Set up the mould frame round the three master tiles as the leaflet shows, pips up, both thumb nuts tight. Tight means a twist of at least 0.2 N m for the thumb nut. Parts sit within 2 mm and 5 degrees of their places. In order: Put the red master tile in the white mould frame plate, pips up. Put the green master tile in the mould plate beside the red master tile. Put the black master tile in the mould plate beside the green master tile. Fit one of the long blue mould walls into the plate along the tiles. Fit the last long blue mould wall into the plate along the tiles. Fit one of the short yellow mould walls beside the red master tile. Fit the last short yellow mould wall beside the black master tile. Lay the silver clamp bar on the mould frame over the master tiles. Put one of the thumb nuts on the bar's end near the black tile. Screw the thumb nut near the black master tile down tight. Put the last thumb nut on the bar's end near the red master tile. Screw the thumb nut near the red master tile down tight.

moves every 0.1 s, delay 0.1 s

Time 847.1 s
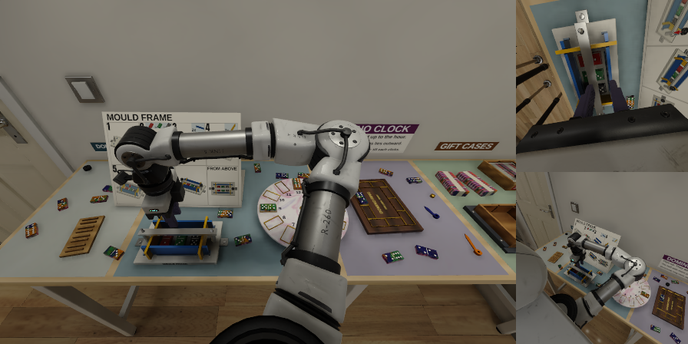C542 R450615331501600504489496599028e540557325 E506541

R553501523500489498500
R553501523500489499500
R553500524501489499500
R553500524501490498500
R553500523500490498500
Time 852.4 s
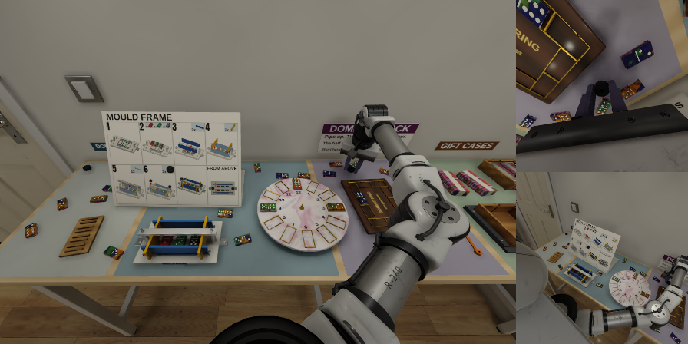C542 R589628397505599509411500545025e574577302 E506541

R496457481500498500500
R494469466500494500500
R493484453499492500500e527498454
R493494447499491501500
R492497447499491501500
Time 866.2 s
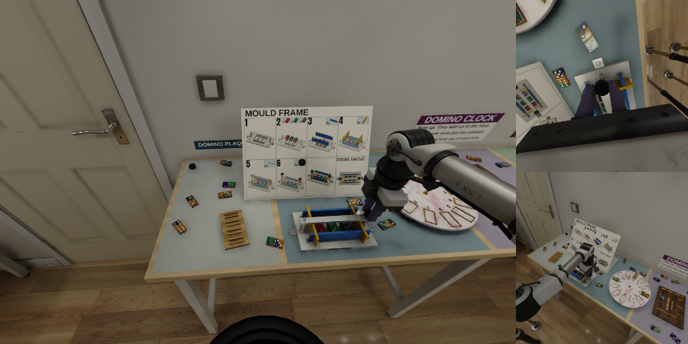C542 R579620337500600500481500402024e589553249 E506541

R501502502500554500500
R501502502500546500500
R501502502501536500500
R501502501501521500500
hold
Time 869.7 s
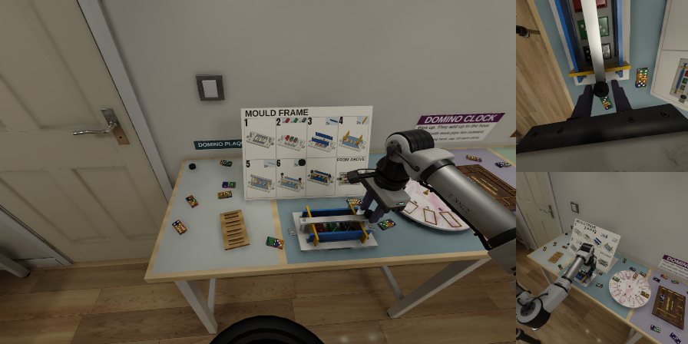C542 R579621338500600500474500597033e593572249 E506541

R500500500500447500500
R500500500499448499500
R500500500499452499500
R500500500500459500485
R500501500500473500500
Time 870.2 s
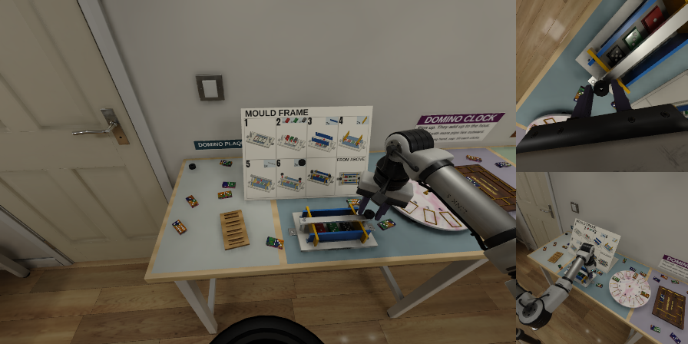C542 R579621338500600500405500532033e593575250 E506541

R500501500500487500500
hold
R500500500500502500500
R500500500500512500500
R500500500500523500500
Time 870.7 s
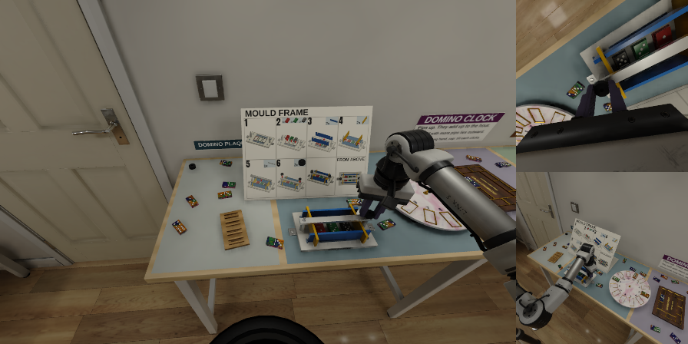C542 R579621338500600500403501523024e593575250 E506541

R500500500500537500494e500500500
R500500500500548500500
R499500500500553501500
R499500500501554501500
R499500501501555500500
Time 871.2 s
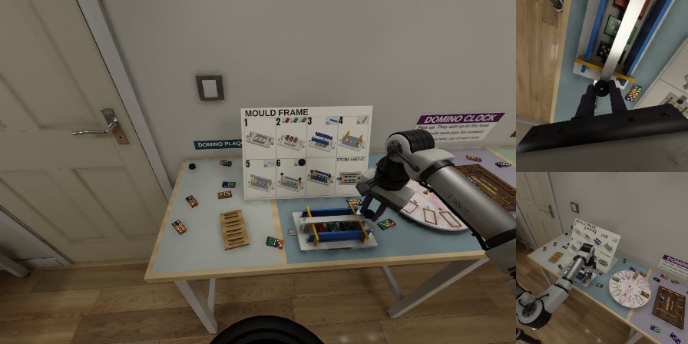C542 R579621338500600499447501585024e593574250 E506541

R499500501500555500500
R499500501501554501500
R499500501501554500500
R499500502501554500500
R499500502501554500500
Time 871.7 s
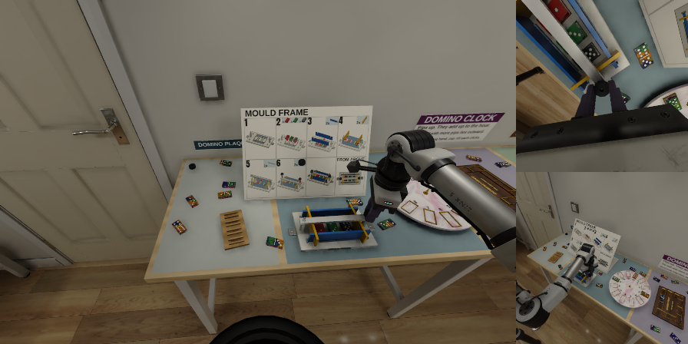C542 R580621337500600499543501591024e593570249 E506541

R499500502501554500500
R499500503501555500500
R499500503501555500500
R499500503501554500500e499495500
R500500503501554500500
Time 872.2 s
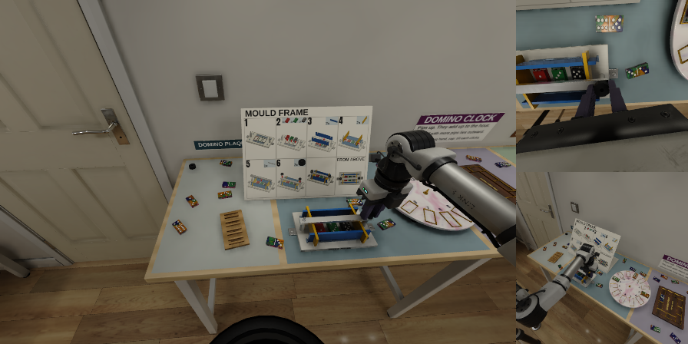C542 R579621337500600499599500513024e592566249 E506541

R500500503501554500500
R500500504501554499500
R500500504501554499500
R501500503501555500500
R501500503501555499500
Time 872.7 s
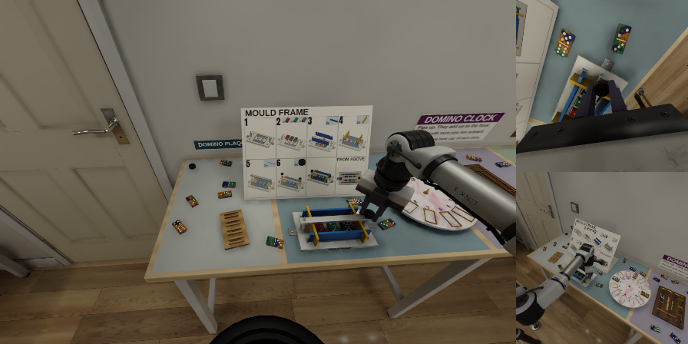C542 R579621337500600499566500425024e591561249 E506541

R501500503501554499500
R501500503501554500500e497489501
R501500503501554499500
R501500502501555499500
R501500502501555500500
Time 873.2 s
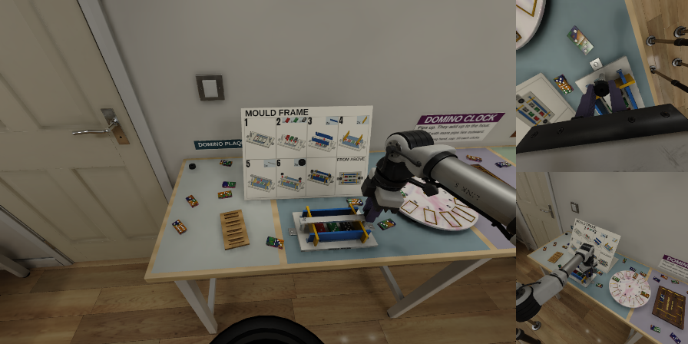C542 R579621337500600500463500407024e589553249 E506541

R501500502501553500500e496489501
R501500501501545500500
R501500501500535500500
R501500501500520500500
hold
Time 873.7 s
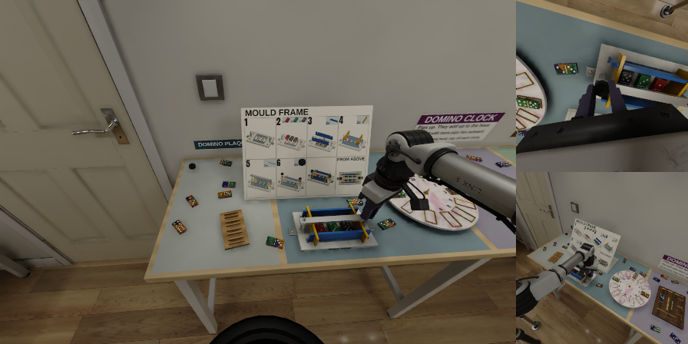C542 R579621338500600499411500454024e587548249 E506541

hold
R500500501500500500500
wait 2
R500500501500498500510
R501500501500496500509
R501500501500491500500
